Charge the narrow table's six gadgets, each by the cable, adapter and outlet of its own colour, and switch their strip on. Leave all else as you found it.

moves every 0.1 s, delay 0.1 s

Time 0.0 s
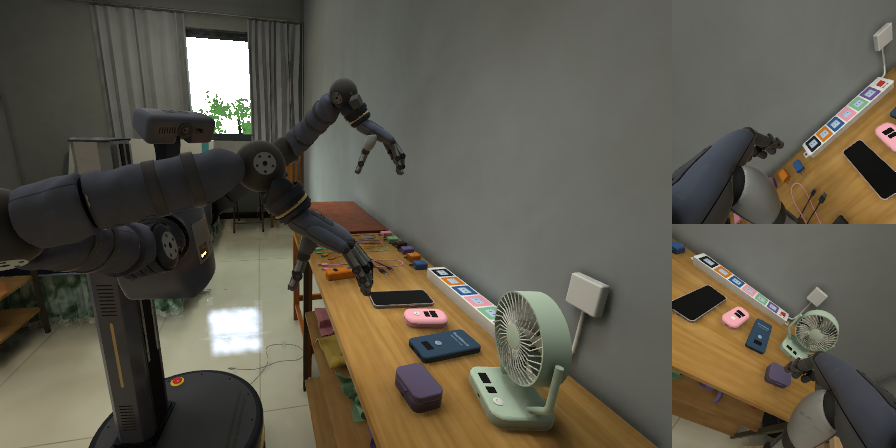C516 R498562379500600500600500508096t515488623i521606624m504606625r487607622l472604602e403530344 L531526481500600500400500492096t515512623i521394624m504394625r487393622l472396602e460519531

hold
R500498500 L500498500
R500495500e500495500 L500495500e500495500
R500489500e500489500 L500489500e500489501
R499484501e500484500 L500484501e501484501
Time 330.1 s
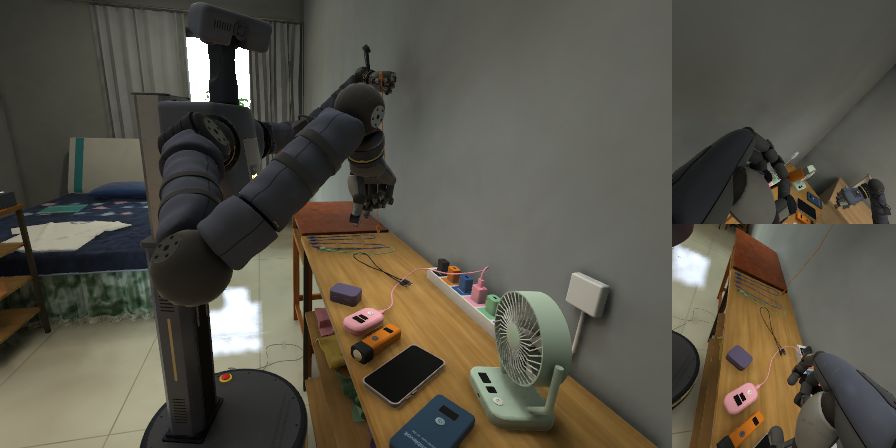C516 R513541404500600500535500594035t515513611i515581612m507544575r490540566l479539559e456542348 L537460560476531408403501526000t518464606i519449607m507456568r490458560l478460555e467503609

L473506468501496500500
L474506468501496500500r500500501
L473506468501496500500m500500501
L472506469501497500500l501500501
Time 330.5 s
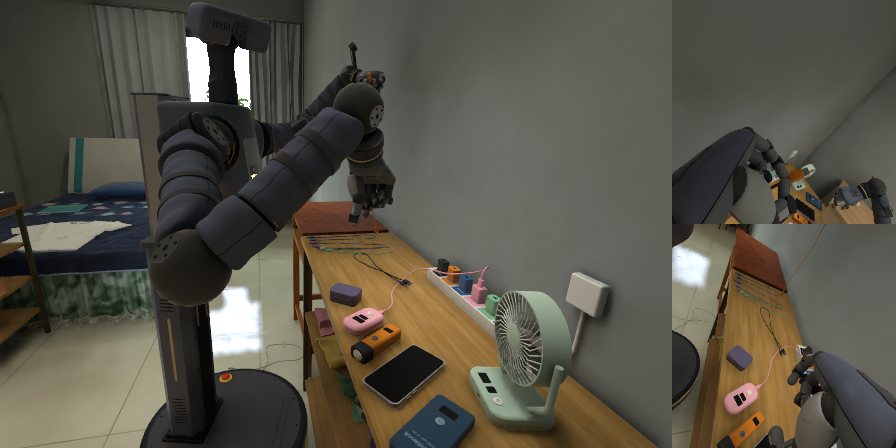C516 R513541404500600500535500594035t515513611i515581612m507544575r490540566l479539559e456542348 L527462548480533408402501521000t518464606i519449607m507456567r490458560l478460555e458505612

L472506469501497500500r500501501
L473506468501496500500m500500501
L473506468501496500500
L473506469501497500500
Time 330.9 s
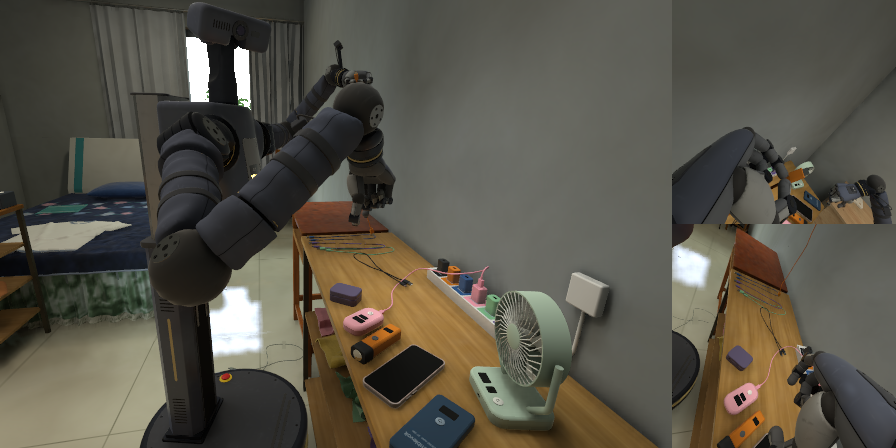C516 R513541404500600500535500594035t515513611i515581612m507544575r490540566l479539559e456542348 L516465534486534407401501516000t518463606i519449607m507456568r490459561l479460555e449506614

L473505469501497499500
L474505469501497499500
L476505472500497500500
L481504478500497500500
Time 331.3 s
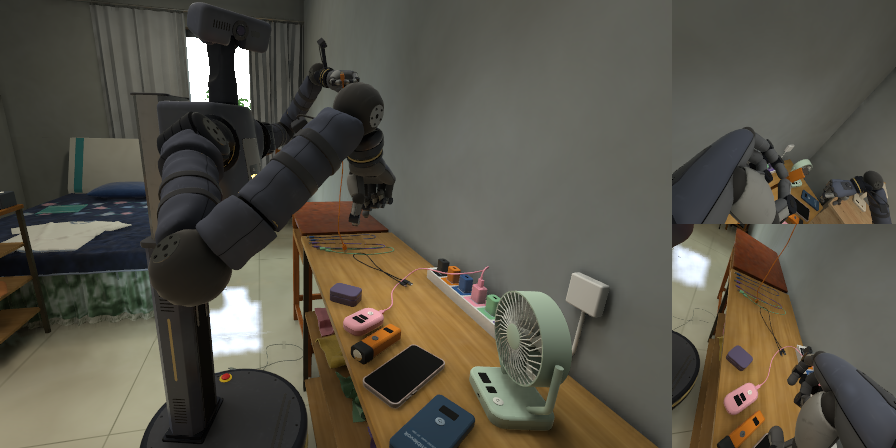C516 R513541404500600500535500594035t515513611i515581612m507544575r490540566l479539559e456542348 L503468519491536407401502510000t518463606i519449607m507457569r491459562l479460556e446506614

L489502488
L497501496
hold
hold
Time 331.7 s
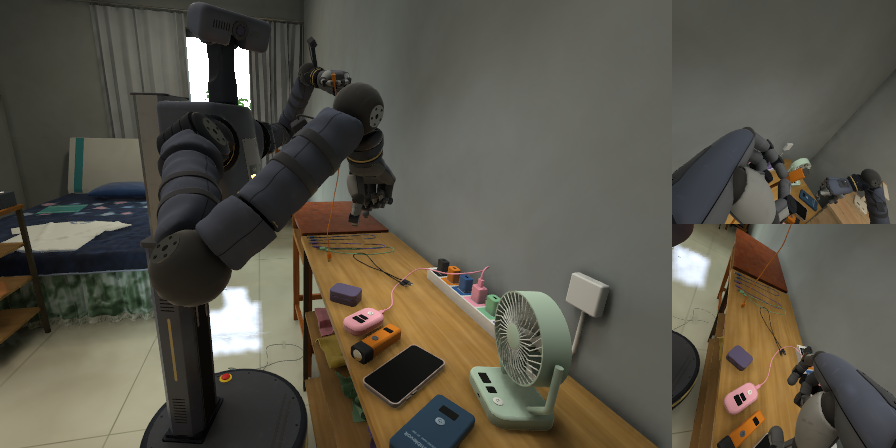C516 R513541404500600500535500594035t515513611i515581612m507544575r490540566l479539559e456542348 L500469514493536407400502508000t518463606i519449607m507457569r491459562l479460556e447506614

hold
hold
hold
hold
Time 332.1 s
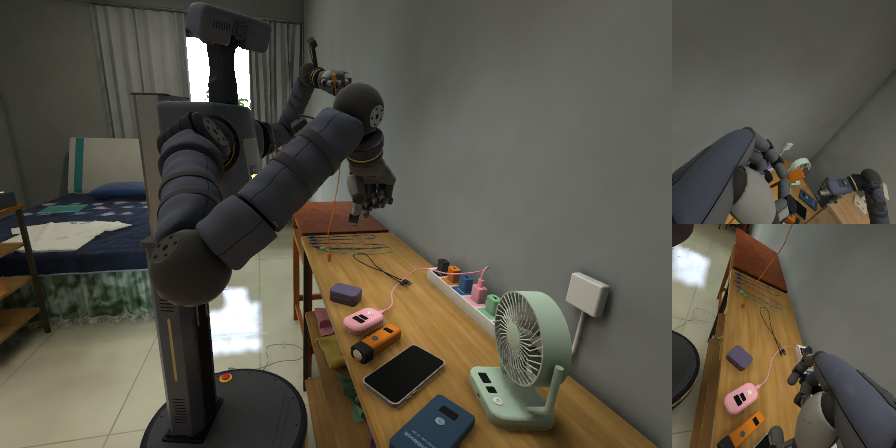C516 R513541404500600500535500594035t515513611i515581612m507544575r490540566l479539559e456542348 L500469514493536407400502508000t518463606i519449607m507457569r491459562l479460556e447506614

hold
Rt501500501i500501501
Rt519510504i500512503m499500509r500500502l500500501
Rt543530499i502530504m498517538r499503524l500499509
